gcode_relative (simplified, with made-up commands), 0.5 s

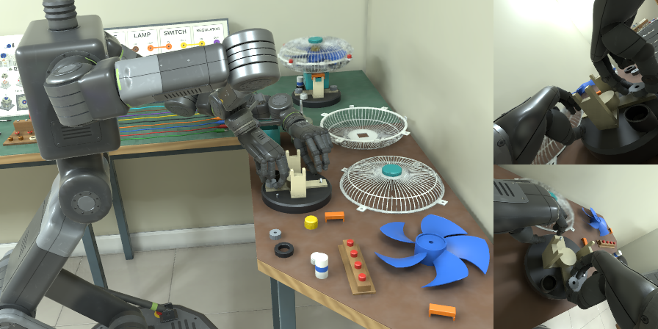R 409 -121 48, 0 0 -100, 60 -80 0, 28, tips 15 25 124, 23 68 125, 6 68 125, -10 40 66, -21 39 59. L 535 -110 50, 12 -61 -78, -15 77 -62, 29, tips 15 -25 124, 24 -69 125, 6 -69 126, -10 -40 66, -21 -39 60. Camera 110 -1194 688, 19 86 -47, 96 -26 -7

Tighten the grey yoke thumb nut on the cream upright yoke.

T1 G91 G1 X-0.2 Y-0.2 Z1.1 A0.0 B0.0 C-0.7 S16.6
T1 M100 (thumb) 0.8 6.8 0.0
T1 M100 (index) 0.0 -4.1 0.0
T1 M100 (middle) 0.0 -6.7 0.1
T2 G91 G1 X0.0 Y0.0 Z0.0 A0.0 B0.0 C0.0 S43.1
